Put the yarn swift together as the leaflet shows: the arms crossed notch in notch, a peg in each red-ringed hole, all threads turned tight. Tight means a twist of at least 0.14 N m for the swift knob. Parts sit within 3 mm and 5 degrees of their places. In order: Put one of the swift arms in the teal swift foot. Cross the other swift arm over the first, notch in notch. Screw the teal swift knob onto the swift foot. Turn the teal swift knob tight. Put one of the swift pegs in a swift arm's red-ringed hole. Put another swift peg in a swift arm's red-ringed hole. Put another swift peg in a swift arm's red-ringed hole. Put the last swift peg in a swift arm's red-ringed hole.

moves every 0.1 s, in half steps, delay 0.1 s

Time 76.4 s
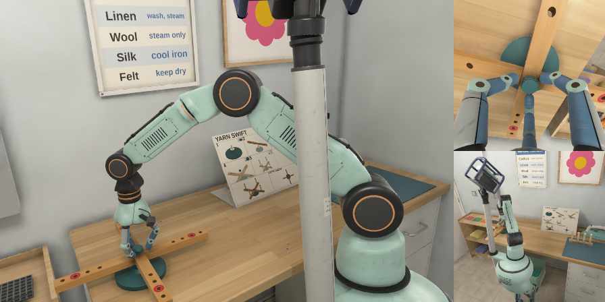C518 R432632445500600500408500461041t500471646i524514646m475514646e506526432

R500500500500382500500
R500500500500382500500
R500500500500382500500
R500500500500382500500
R500500500500382500500
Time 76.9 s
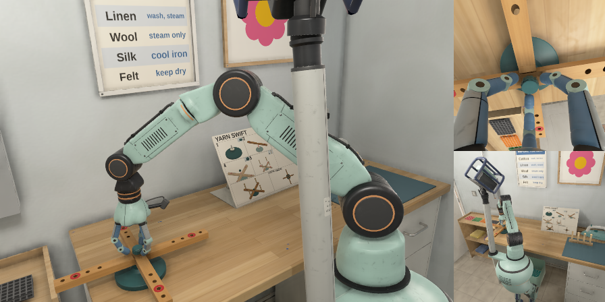C518 R432632445500600500496500400041t500471646i524514646m475514646e506526433

R500500500500382500500
R500500500500382500500
R500500500500390500500
R500500500500432500500
hold
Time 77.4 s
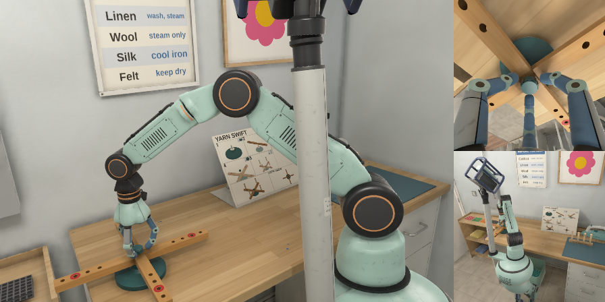C518 R432632445500600500587500450041t500471646i524514646m475514646e506526433

hold
R500500500500500500500
hold
Rt500505500i496498500m504498500
Rt500509500
Rt500504500i496498500
Rt500504500i496497500m504498500
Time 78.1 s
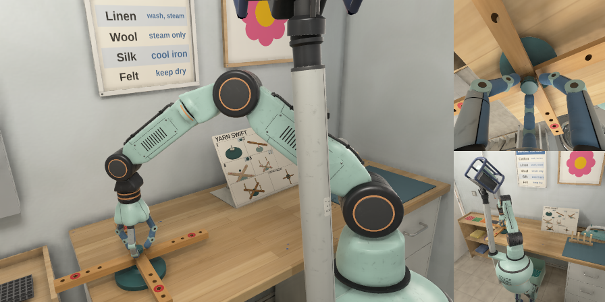C518 R432632445500600500592500460034t500476646i522513646m478513646e506526432

Ri496498500
Ri497498500m504498500
Rt500507497i491494495m509495496
Rt500514493i482489489m518490490
R500500500500508500500t500515493i481489489m518489489
R498498500500550500500t500513494i482490490m517490490
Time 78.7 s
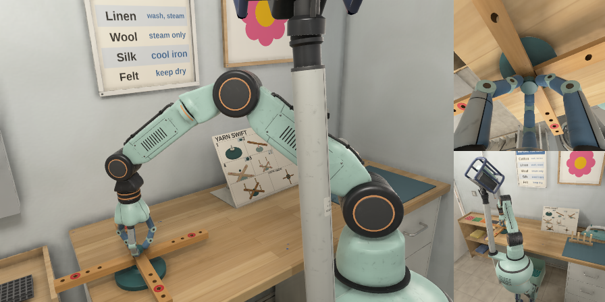C518 R432632445500600500592500460024t500481645i517510646m482510646e506526432

R500498500500594500500t500514494i481490490m517489490
R500498500500614500500t500515493i480489488m518488489
R498498500502618500500t500517492i477488486m521486487
R498498500502618500500t500518490i476487484m522485485
R498498500500618500500t500517491i476487485m522485486
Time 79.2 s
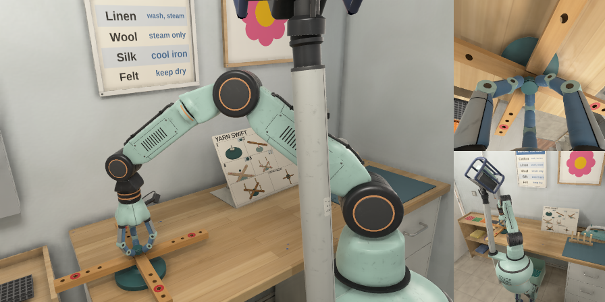C518 R432632445500600500534500406023t500482645i517510646m483511645e506526432

R498498502500618500500m521485486
R498498502500616500500i477488486m520486487
R498498502500620500500
R498498502502618500500
R498498502502618500500
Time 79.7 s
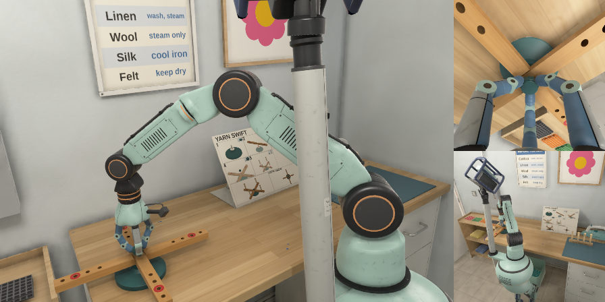C518 R432632445500600499430500428022t500482645i517510646m484511645e506526433

R500498502500620502500t500516492m519485488
R500498502500618502500
R500498502500620500500
R500498502500618500500
R500498502500620500500i478489487m518486488
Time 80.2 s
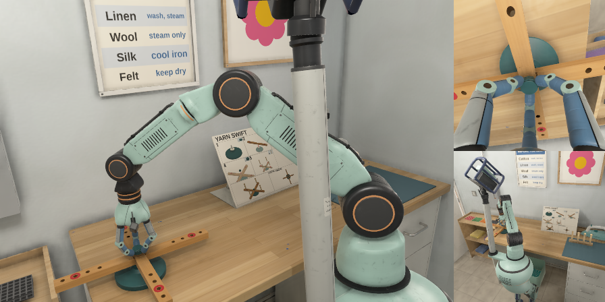C518 R432632444500600500405500530022t500481645i517510645m483510645e506526432

R500498502500620500500
R500498502500620500500i479489488
R500498502500620500500t500516492
R502498502500620500500
R502498502502618500500
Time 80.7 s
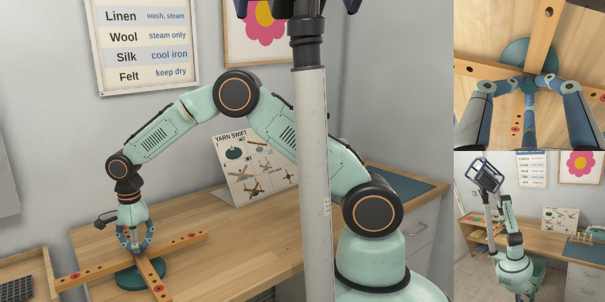C518 R432632445500600499486501599022t500481646i517509645m483510645e506526433

R500498500502620498500
R500498500500620500500
R500498500500618500500
R500498500500618500500
R500498500500612500500
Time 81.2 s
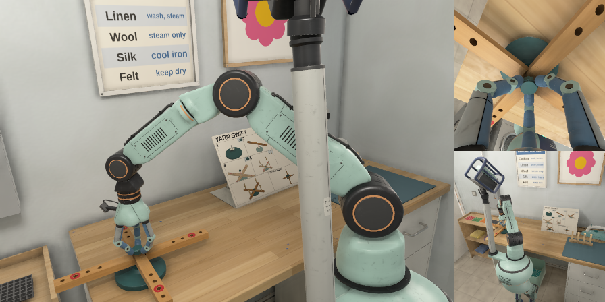C518 R432633445500600500582500557022t500481646i516509645m483509645e506526433

R500498500500568500500
R500498500500524500500
hold
hold
Rt500513494i485491492m515490492
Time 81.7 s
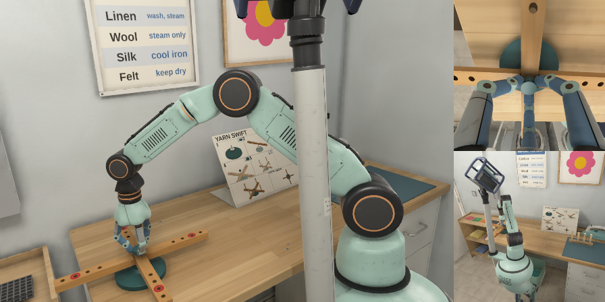C518 R432633445500600499600500507023t500481646i516510645m482510645e506526433

Rt500504498i495497498m505497498
Rt500499500i501500500m499500500
Rt500497500i502501500m497501500
Rt500495500i504502500m496502500
Rt500493500i506504500m495503500
hold
Rt500497501
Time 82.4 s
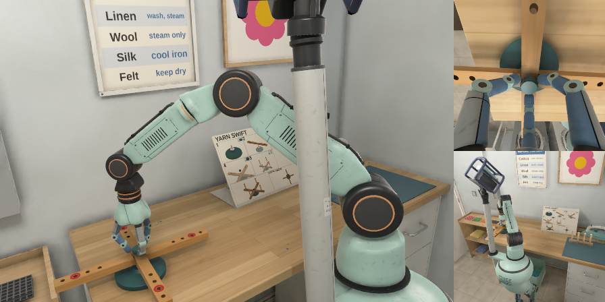C518 R432632445500600499600500507036t500474646i522513646m477513646e506526433

R500500500500492500500
R500500500500450500500
R500500500500406500500
R500502500500388500500
R500500500500382500500
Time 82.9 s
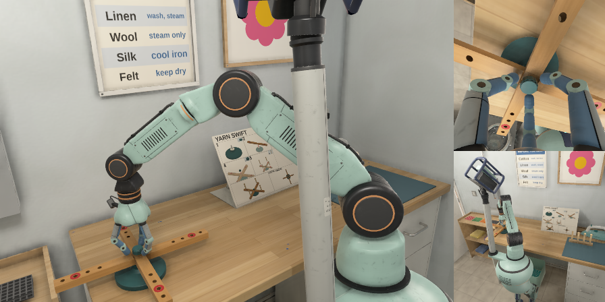C518 R432632445500600499586500552040t500472647i524515646m476514646e506526433

R500500500500382500500
R500500500500382500500
R500500500500382500500
R500500500500382500500
R500500500500382500500
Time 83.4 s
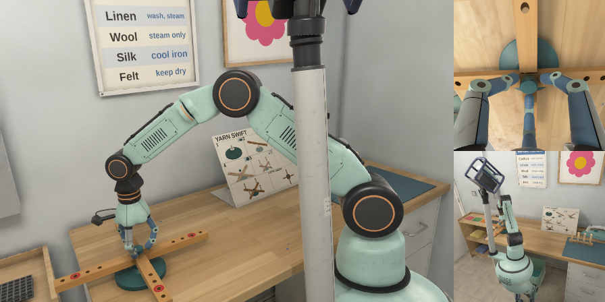C518 R432632445500600500492500600040t500472647i524515646m476514646e506526432

R500500500498380500500
R500500500498380500500
R500500500500382500500
R500500500500380500500
R500500500500382500500
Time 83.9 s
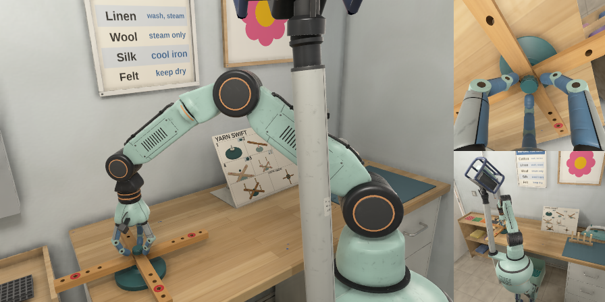C518 R432632445500600500407500536040t500472647i524515646m476514646e506526433

R500500500500382500500
R500500500500382500500
R500500500500380500500
R500500500500380500500
R500500500500382500500
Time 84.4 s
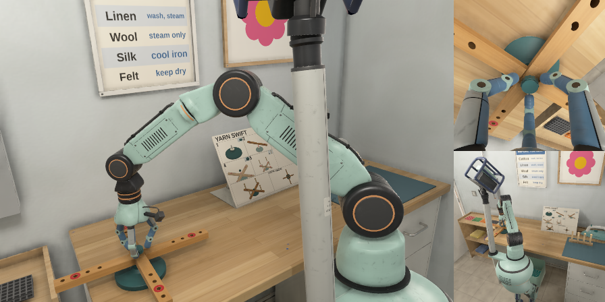C518 R432632445500600500427500432040t500472647i524515646m476514646e506526433

R500500500500390500500
R500500500500430500500
hold
hold
hold
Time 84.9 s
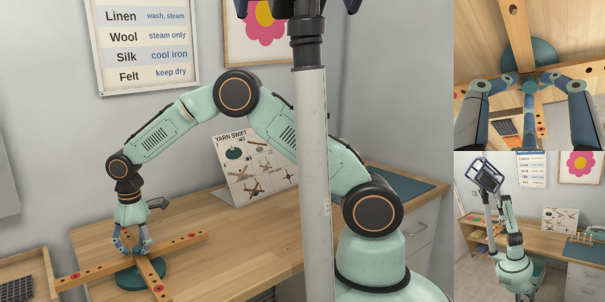C518 R432632445500600500482500402040t500472647i524515646m476514646e506526433

R500500500500500500500t500505500i497498500m504498500
hold
Rt500505500i497498501
Rt500505500i497498500m504498500
Ri496497500m504498500
Rt500503499i496497499m503498499
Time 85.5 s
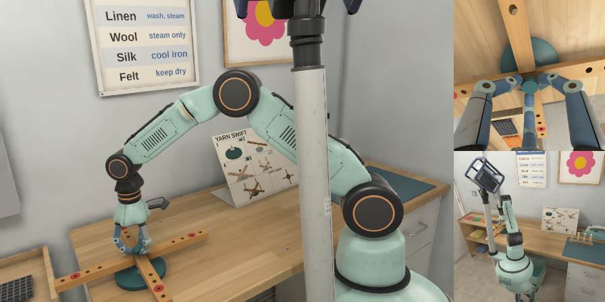C518 R432632445500600500482500402029t500479647i520512647m480511646e506526433

Rt500510495i487492494m512493494
Rt500513494i485491492m515491492
R500500500500524500500t500511495i487492493m513493493
R500498500500566500500
R500498500500596500500t500510496m512493495
R500498500500606500500t500511495i486493493m512493494
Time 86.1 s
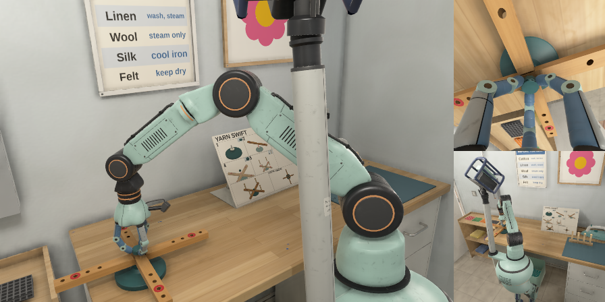C518 R432633445500600500460500408023t500481646i518510646m483510645e506526433

R500498500500608500500t500512494i483492491m514491492
R500500500500606500500t500514493i482491490m515491491
R500500500500606500500
R500498500500606500500
R498498500500606500500i481491490m516490491
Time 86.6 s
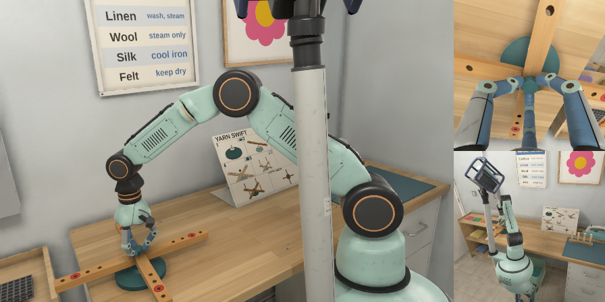C518 R432633445500600500401500484023t500481646i518509646m483510645e506526433

R498498500500606500500
R498498500500608500500
R498498500500606500500
R496498500500606500500i479494490m513489492
R496498500502606500500
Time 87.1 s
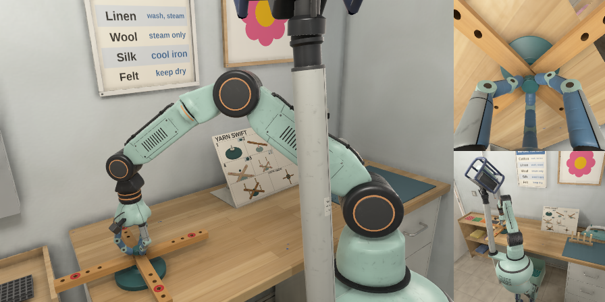C518 R432633445500600499433501575023t500481646i520507646m486511645e506526433

R496498500502584500500t500515493i478499490m510486492
R500498502500542500500i479503492m509482492
Rt500512495i480507493m506479493
Ri480509494m504478493
Rt501511495i481510494m503478493
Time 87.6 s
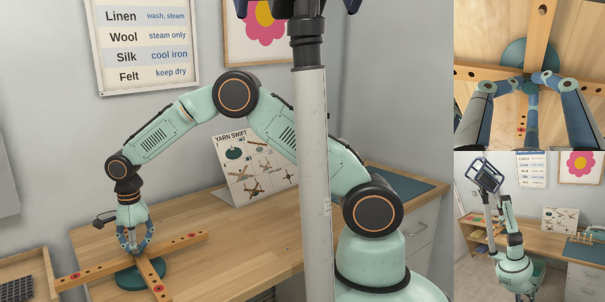C518 R432633444501600499484501599022t500482646i519502645m488516645e506527432

Rt500506497i491504497m503490497
Rt500500499i500499500m501500500
Rt500498500i502501500m499501500
Rt500496500i503503500m496502500
Rt500493500i506507500m491502500
Rt500492500i506511501m491500501
Rt500495500i503510501m492498501
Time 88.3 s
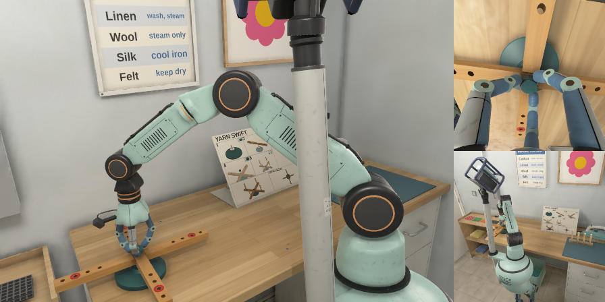C518 R432632445500600500484501599031t500476646i523504645m484518645e506526433

Ri500507501
Rm497498501
Rt500500501
hold
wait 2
R500480500t500501500i499500501m500499500
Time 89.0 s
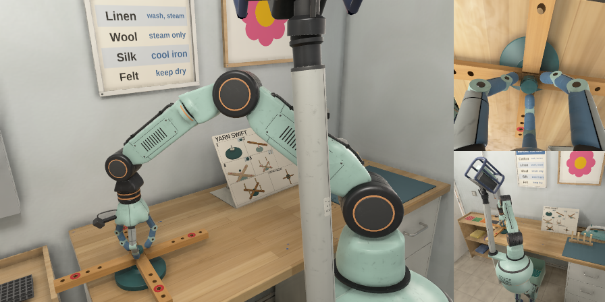C518 R432632445500600500484500599042t500471647i525514646m475515647e506526433

R503456504502500502500
R514434516501498504500i499500500
R527422529503496508500
R548420552506494519500
R566426571510492529500
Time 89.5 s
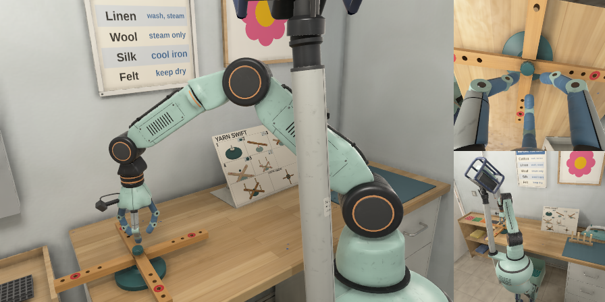C518 R435619448496600501483498599040t500472647i524514647m475514647e514519433

R577430580517490538500
R579434580523490543500
R583442579529490544500
R587450579534490538500
R593458580535492528500
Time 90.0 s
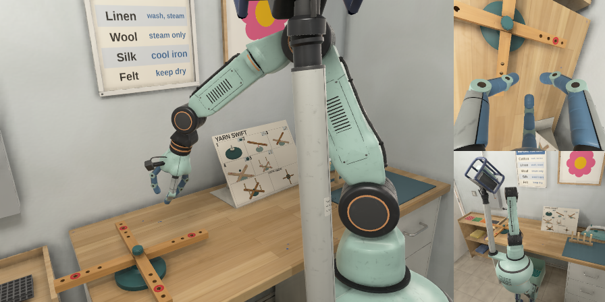C518 R454601470461590517479473594040t500472647i524514646m475514647e547499431

R597464580536494519500
R601474577532494504500
R604484575529496490500
R608492576526498481500
R612498576525498477500
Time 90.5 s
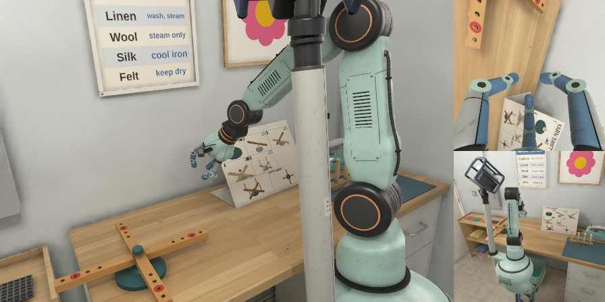C518 R480592490448576539477444580040t500472647i524514646m475514647e568494422

R614500574521498474500
R616500575522498472500
R614502574520498470500
R616502577518498470500
R614500576516498470500
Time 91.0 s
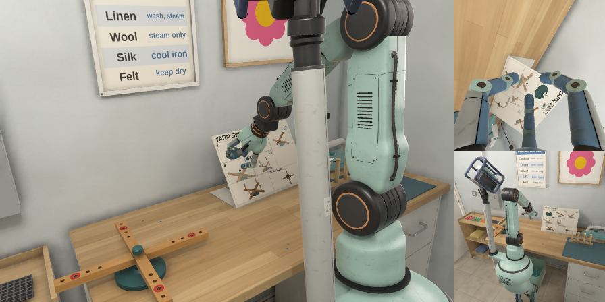C518 R511591510464576554461436566040t500472647i524514646m475514647e572493417

R616500575514498467500
R618502575510498467500
R618504575506498466500
R618508575496498465500
R616514573486498466500
